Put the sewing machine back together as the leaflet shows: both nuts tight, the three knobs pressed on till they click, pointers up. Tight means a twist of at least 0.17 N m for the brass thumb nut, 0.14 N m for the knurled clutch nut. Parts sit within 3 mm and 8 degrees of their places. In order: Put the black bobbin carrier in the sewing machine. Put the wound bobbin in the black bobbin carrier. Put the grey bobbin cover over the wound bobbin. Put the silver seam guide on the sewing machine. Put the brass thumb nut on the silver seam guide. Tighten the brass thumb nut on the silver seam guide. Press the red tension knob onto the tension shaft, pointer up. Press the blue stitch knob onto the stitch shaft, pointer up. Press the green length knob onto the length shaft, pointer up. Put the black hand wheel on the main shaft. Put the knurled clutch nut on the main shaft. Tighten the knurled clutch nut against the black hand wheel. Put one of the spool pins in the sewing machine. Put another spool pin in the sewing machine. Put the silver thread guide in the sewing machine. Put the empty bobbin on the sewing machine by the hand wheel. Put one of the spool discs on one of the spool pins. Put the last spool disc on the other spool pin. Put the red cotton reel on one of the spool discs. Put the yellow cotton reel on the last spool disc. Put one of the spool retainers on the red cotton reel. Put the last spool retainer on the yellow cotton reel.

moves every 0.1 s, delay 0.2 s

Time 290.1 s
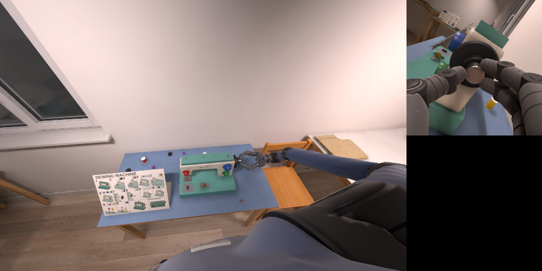C546 R568702387400501491491470595019t500477677i515518678m485519678e667615305 E480545

R500498499483500498500
hold
hold
R500498499502500500500t500509497i500496498m500496498
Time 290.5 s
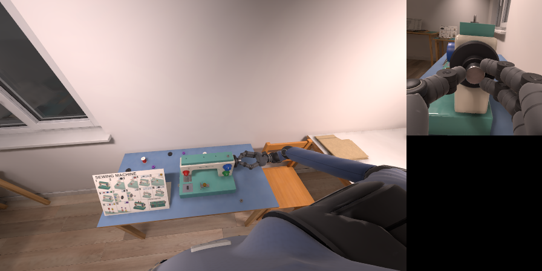C546 R568701387400501491491499600019t500477677i515518678m485519678e666616304 E480545

Rt500503499i500499499m500499499
R499498499503500500500t500499500i500501500m500501500
R499498499504500500500t500498500i500502500m500502500
R499499499509500501500t500497500i500503500m500503500
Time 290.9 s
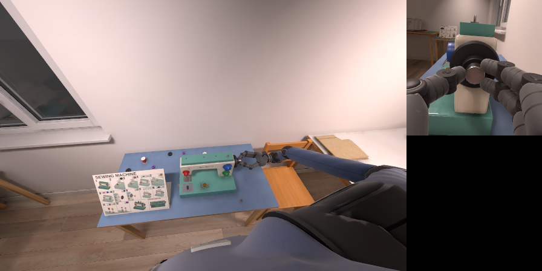C546 R568701387400501491491498600021t500476677i515519678m485520678e666616304 E480545

R499499498517500502500t500496500i500505500m500504500
R499499498534499503500t500493499i500509500m500508500
R499499499549499504500t500496499
R499499500556500505500t500498500
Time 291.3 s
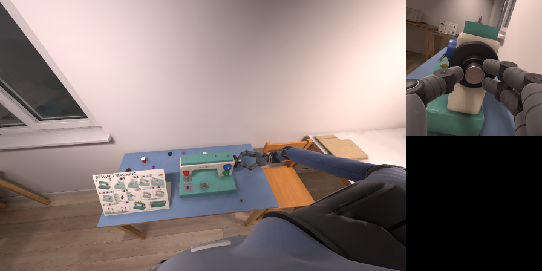C546 R568701387401501490490469595031t500471677i515524678m485525678e667614306 E480545

R500499499558500506500
R500498499559500506500
R499498499558500506500t500501500
R499498499557500505500
